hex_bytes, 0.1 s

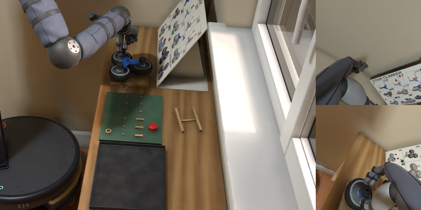R -59 976 1530, 1 100 -1, 20 1 98, 35, tips 15 22 124, 24 72 125, 7 71 125, -10 40 66, -22 39 60. L 102 503 1656, 0 100 0, -97 0 -24, 96, tips 15 12 123, 21 -106 124, 4 -106 125, -13 -107 122, -28 -104 102. Camera 1815, 5 63 78, 100 -8 0

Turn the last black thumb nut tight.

8008008007F68015ACA25800800800800800800800800800800800800800800800800800800800800800000800800800800800800800800800800800800800800800
